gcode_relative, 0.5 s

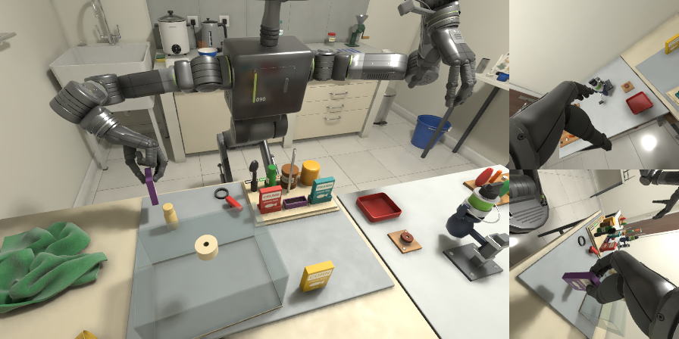R 371 -432 138, 50 2 -87, -9 100 -3, 11, tips 15 35 124, 24 60 125, 6 60 125, -9 40 58, -21 40 53. L 465 273 326, 0 0 -100, -100 0 0, 96, tips 15 12 123, 21 -106 124, 4 -106 125, -13 -107 122, -28 -104 102. Base. Camera 886 -328 550, -73 25 -64, 31 95 2

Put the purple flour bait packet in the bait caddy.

T1 G91 G1 X-0.1 Y31.3 Z28.0 A-1.5 B-1.4 C28.8 S0.0
T1 M100 (ring) -0.9 0.7 -0.7
T1 M100 (little) -0.3 0.8 -1.6
T2 G91 G1 X0.0 Y-0.1 Z0.0
